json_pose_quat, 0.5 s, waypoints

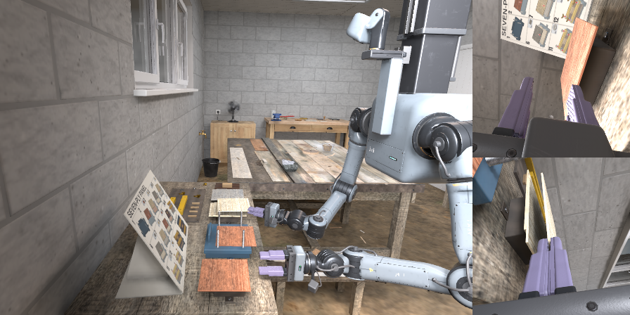R 506 -243 71, 88 -47 -1, 0 -1 100, 2. L 504 160 80, 100 0 0, 0 0 -100, 42. Base. Camera 624 915 597, -4 -97 -24, -100 3 3
{"right": {"position": [0.506, -0.243, 0.071], "rotation": [0.603, 0.609, 0.364, 0.364], "gripper": 0.002}, "left": {"position": [0.504, 0.160, 0.080], "rotation": [0.500, -0.501, 0.499, -0.500], "gripper": 0.042}, "base": [0.000, 0.000, 0.000]}

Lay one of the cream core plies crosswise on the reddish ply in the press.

{"right": {"position": [0.500, -0.203, 0.135], "rotation": [0.448, 0.447, 0.546, 0.549], "gripper": 0.000}, "left": {"position": [0.503, 0.159, 0.080], "rotation": [0.497, -0.499, 0.500, -0.504]}}
